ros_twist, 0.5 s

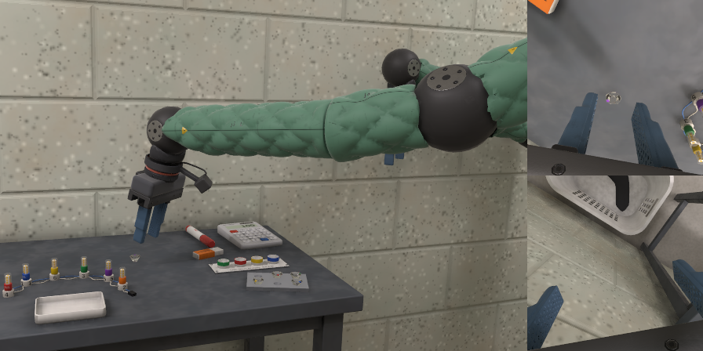R 726 -141 1006, 0 0 -100, 0 100 0, 110. L 1091 339 882, 26 0 -96, 0 100 0, 36. Camera 459 1209 1191, 40 -90 -18, -91 -42 3

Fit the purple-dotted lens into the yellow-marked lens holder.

right_twist: {linear: {x: 0.001, y: 0.001, z: -0.072}, angular: {x: 0.00, y: 0.00, z: 0.00}}
right_gripper: {position: 0.110}
left_twist: {linear: {x: -0.001, y: 0.001, z: -0.001}, angular: {x: 0.00, y: 0.00, z: 0.00}}
left_gripper: {position: 0.036}
